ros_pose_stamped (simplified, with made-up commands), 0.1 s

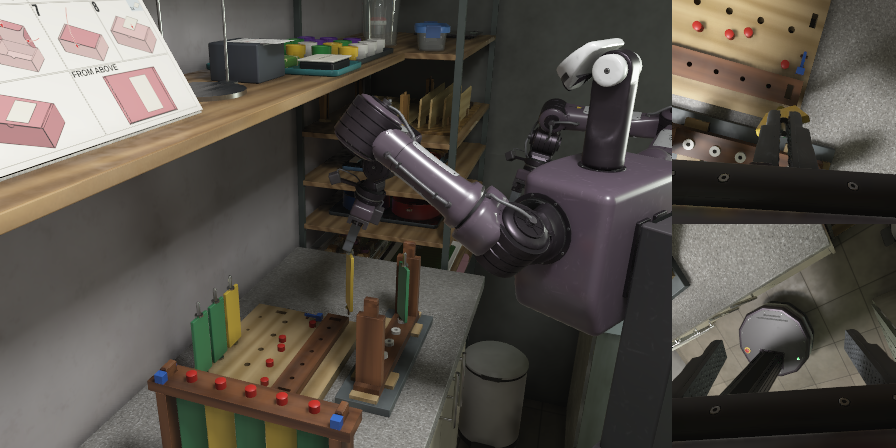R 440 -345 232, 5 29 -96, 11 -95 -29, 110. L 536 184 254, 26 22 -94, 66 -75 0, 7. Base. Camera -476 1026 828, 73 -58 -37, -62 -78 0
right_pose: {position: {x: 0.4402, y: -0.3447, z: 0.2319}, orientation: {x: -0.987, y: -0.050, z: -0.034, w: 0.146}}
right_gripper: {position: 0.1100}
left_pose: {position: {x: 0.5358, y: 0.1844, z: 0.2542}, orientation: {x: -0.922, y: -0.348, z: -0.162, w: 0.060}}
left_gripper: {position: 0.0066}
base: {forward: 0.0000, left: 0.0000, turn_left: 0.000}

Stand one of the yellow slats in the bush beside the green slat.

right_pose: {position: {x: 0.4401, y: -0.3448, z: 0.2321}, orientation: {x: -0.987, y: -0.050, z: -0.034, w: 0.146}}
left_pose: {position: {x: 0.4915, y: 0.1559, z: 0.2537}, orientation: {x: -0.909, y: -0.380, z: -0.159, w: 0.067}}
left_gripper: {position: 0.0000}
